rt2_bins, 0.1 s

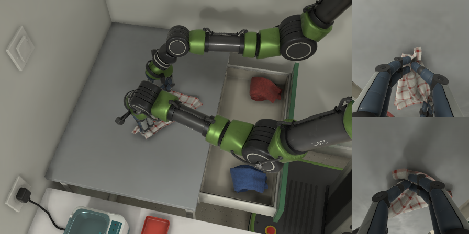R 645 -78 184, 3 -1 -100, -81 -58 -2, 0, tips 0 -7 144, 12 4 146, -12 2 146. L 659 78 192, -1 3 -100, 84 -53 -3, 0, tips 0 10 147, 12 -7 148, -12 -5 148. Base. Camera 304 627 1277, 20 -48 -85, -96 -28 -7

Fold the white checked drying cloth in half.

0 128 128 135 129 126 132 255 128 128 128 128 128 128 128 128 128 129 129 133 127 124 126 255 128 128 128 128 128 128 128 128 128 128 128 128
